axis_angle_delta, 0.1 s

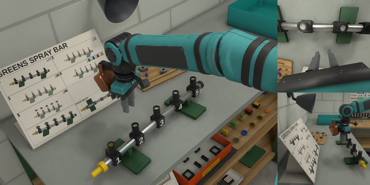R 607 152 116, 2 3 -100, -53 85 1, 27. Base. Camera -133 446 782, 72 -33 -61, -49 -87 -10

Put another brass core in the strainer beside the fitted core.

position: 5.8 -5.9 -1.2; rotation: 0.26 -0.96 -0.01 1.7
base: 0.0 0.0 0.0
